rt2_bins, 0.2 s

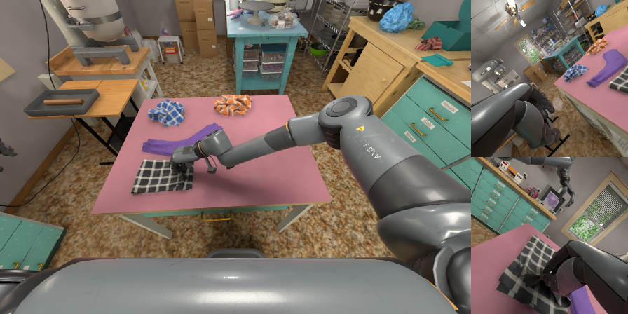R 453 219 154, 0 32 -95, 0 95 32, 0, tips 15 45 121, 24 57 124, 6 59 125, -13 52 121. L 374 663 335, 25 -5 -97, -96 15 -25, 30, tips 17 -23 123, 26 -70 125, 6 -70 125, -15 -70 121. Base. Head 0 54. Camera 123 0 701, 58 0 -81, 0 -100 0

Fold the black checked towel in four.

0 128 122 126 126 128 128 255 128 128 128 128 128 128 128 128 128 128 128 128 128 128 128 128 128 128 174 128 128 128 128 128 128 128 128 128 128 128 128 128 128 128 128 128
